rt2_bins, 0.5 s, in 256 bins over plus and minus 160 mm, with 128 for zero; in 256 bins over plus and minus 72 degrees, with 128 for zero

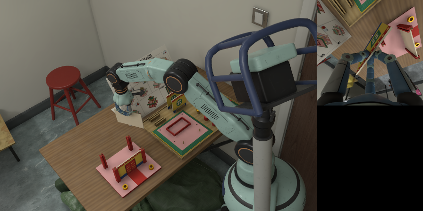R 596 -168 225, 0 -2 -100, 8 100 -2, 0, tips 0 -9 146, 5 4 146, -5 4 146. Base. Camera -25 842 1376, 29 -66 -69, -94 -32 -10

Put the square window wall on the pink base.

0 142 183 139 129 128 196 194 128 128 128 128 128 128 128 128 128 128 128 128
